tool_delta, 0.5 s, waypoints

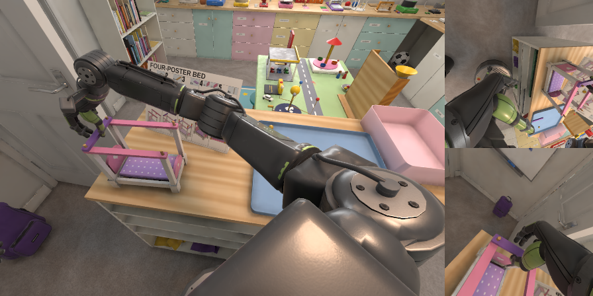R -385 391 394, -1 100 0, -99 -1 10, 28, tips 15 25 124, 24 68 125, 6 68 125, -10 41 64, -22 39 58. L -457 367 86, 82 18 54, 22 -98 -2, 96, tips 15 12 123, 21 -106 124, 4 -106 125, -13 -107 122, -28 -104 102. Base. Head -37 49. Camera 613, 0 76 65, 100 0 0

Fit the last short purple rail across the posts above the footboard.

R498487469500500500502t500500500i500501500m500500500r500500502l500500500 L500500500
